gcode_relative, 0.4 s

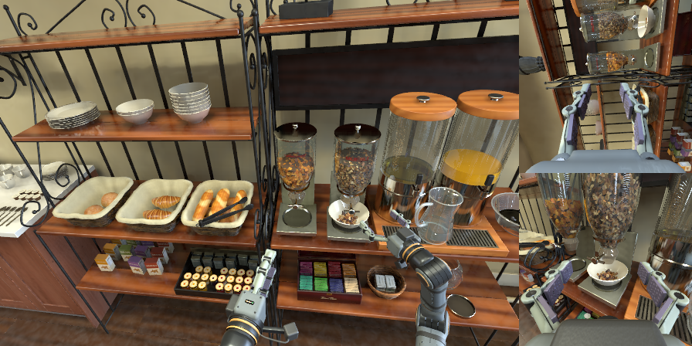R 434 -460 1124, 96 -28 1, -28 -96 1, 105. L 427 -24 1245, 56 -83 0, 6 4 -100, 51. Camera 57 215 1797, 70 -45 -55, -59 -80 -9

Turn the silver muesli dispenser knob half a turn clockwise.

T1 G91 G1 X-7.9 Y5.4 Z1.2 A0.1 B0.3 C-1.9 S105.4
T2 G91 G1 X-0.3 Y0.2 Z-0.1
